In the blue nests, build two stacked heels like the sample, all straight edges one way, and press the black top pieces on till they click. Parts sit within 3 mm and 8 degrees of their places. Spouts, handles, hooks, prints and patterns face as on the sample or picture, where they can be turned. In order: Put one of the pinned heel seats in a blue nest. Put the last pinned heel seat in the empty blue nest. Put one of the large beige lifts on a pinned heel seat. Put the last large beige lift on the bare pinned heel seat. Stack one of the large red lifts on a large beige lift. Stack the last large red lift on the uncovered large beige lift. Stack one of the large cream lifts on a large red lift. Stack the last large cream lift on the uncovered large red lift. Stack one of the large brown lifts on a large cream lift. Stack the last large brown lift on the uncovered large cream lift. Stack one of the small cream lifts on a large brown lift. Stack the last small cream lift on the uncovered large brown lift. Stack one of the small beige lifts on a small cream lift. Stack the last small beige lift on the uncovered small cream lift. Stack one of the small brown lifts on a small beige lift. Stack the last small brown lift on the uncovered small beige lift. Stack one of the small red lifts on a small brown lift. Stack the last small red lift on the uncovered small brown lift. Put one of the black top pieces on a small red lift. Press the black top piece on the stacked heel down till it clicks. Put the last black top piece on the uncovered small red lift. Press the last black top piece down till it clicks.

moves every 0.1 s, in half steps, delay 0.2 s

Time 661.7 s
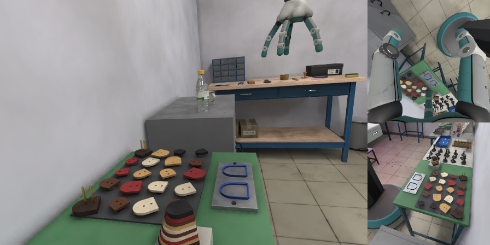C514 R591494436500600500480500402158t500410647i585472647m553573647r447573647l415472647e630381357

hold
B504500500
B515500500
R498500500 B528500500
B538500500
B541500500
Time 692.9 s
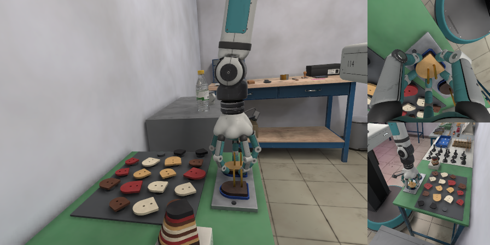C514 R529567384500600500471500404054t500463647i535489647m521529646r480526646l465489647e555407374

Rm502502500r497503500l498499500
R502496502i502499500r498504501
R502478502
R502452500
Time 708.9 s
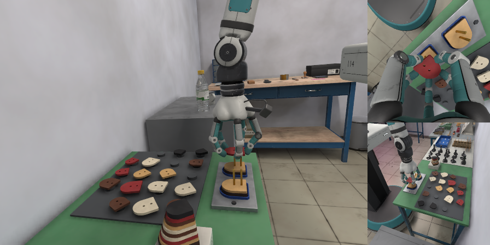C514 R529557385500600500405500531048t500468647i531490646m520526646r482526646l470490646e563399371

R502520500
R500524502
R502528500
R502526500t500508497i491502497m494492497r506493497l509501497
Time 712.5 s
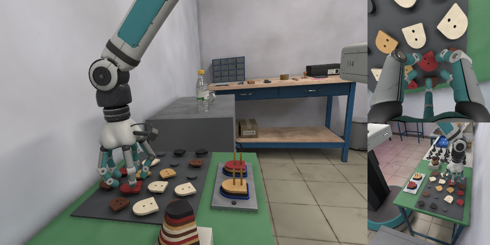C514 R459562371501600501401501486056t500464647i535489647m521529647r479529647l466489647e534432361

R502514500
R502530500
R502534502
R502526502t500502500i498501500m499499500r501499500l502501500
R502514502t500505500i495502500m497496500r503496500l505502500
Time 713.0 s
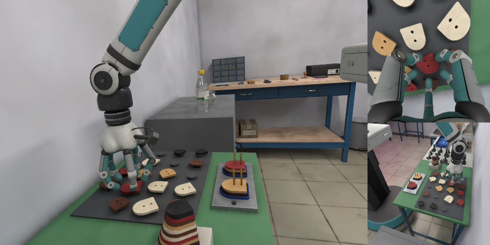C514 R459567371501600500401501486056t500464647i535489647m521529647r479529647l466489647e533435362

R502504500t500505500
Rt500502500i495502500m497496500r503496500l505501500
Rt500503498i496501498m498497498r502496498l504501498
Rt500506497i492502496m495493496r505492496l509503496
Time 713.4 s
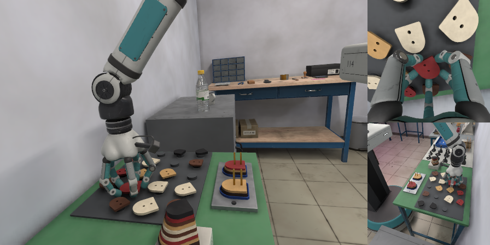C514 R459570371500600501401500486051t500467647i532490647m519526647r480528647l469490647e532436362

Rt500510496i487503494m492490494r508489494l514504494
Ri488503495
Rm493492496
R502496502
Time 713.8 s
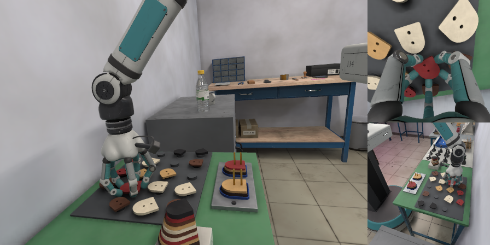C514 R459570371500600501401501486048t500467646i531490646m519525646r481526646l469490646e532436362

R502480502
R502460502
R510430500
R522414497498502500500
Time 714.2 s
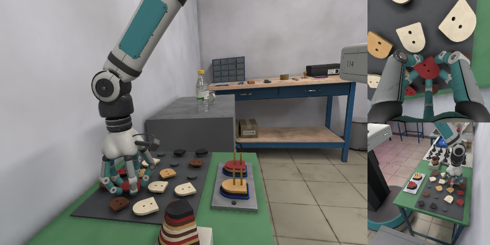C514 R459566371500600501401500486048t500467646i531490646m519525646r481526646l469490646e533434362

R552426493498506500500
R586454488500510500500
R610478485500514500500
R620490483500516500500
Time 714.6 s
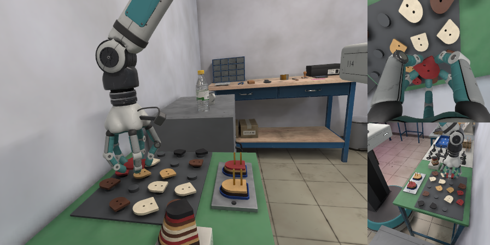C514 R472551369500600500400500492048t500467646i531490646m519525646r481526646l469490646e542418360

R624498483500514498500
R626498481500514498500i488501496r507490496l513503495
R626500481500516498500
R624498483500514500500
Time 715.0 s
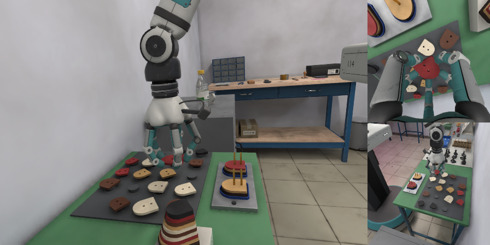C514 R495551365500600500400500501048t500467646i531490646m519525646r481526646l469490646e553405358

R614498485500512500500
R600500486498512498500
R568504490498508498500
R536510497500504498500
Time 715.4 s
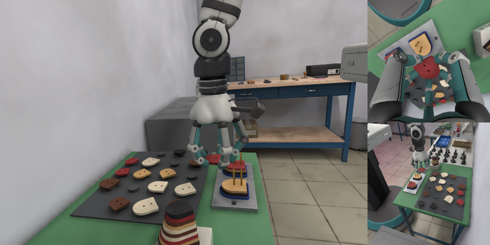C514 R521551361500600500401500512048t500467646i531490646m519525646r481526646l469490646e563396357

R512516500
R504518500
R502510502m492493497
hold
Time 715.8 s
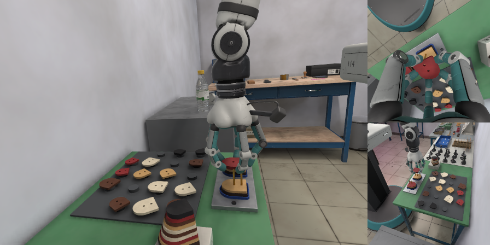C514 R523555361501600500401501513048t500467646i531490646m519525646r481526646l469490646e562397357

hold
Rr506489495l514502494
hold
R500502500
R502508500
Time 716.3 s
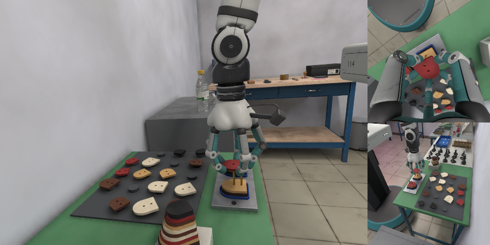C514 R524555361501600500401501513048t500467646i531490646m518525646r480526646l470490646e562398357

R502510500
R502508500
R502510502
R502514502
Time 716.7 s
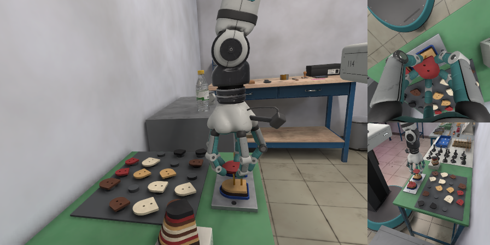C514 R524557361501600500401501513048t500467646i531490646m518525646r480526646l470490646e560399357

R502520502
R500524500500498502500
R502526500
R502524502t500507497i491501497m495494497r505493497l510503496
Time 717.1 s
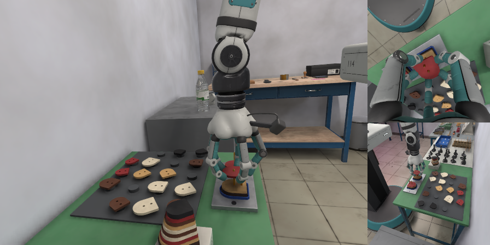C514 R524561361500600500401500513048t500467646i531490646m518525646r480526646l470490646e556402357

R502520502t500502499i497500499m498498499r502498499l504501499
R502514502t500499500i501500500m500501500r499500500l500499500
Rm500501500l499500500
Rm500501500r499500500
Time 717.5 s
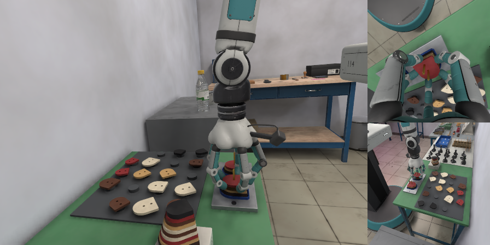C514 R523565361500600500401500512050t500466646i531490646m519526646r480527646l469490647e552405358

Rt500499500i501499500m501501500r500501500l499500500
Rt500497500i503499500m502503500r499503500l498499500
Rt500496500r498503500l497499500
Rt500498500m502503500r499502500
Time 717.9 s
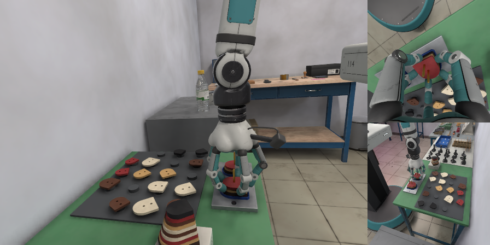C514 R524566361500600500401500512055t500463646i534489646m520528646r479529646l466489647e552405358

R502496500i502499500
R502480500m501502500r500501500l499500500
R502458502l499500500
R502428502
